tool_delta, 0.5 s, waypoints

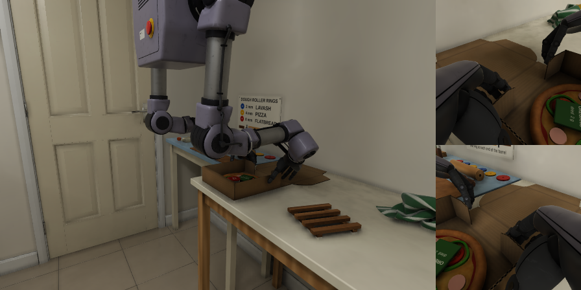R 227 321 900, -47 84 27, 50 0 87, 85, tips 13 -4 124, 25 96 127, 5 96 125, -15 97 122, -39 98 105. L 121 321 1061, 5 84 -54, -100 0 -9, 87, tips 13 4 124, 25 -98 126, 5 -98 125, -15 -96 122, -39 -98 105. Base. Camera 370, 0 22 98, 100 -2 0

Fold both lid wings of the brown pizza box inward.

R504491503507500489432t505550495i499479502m500486500r500498500l501496502 L505508503493501512479t502497500i500502500m500510500r500510500l502509503 B500500500
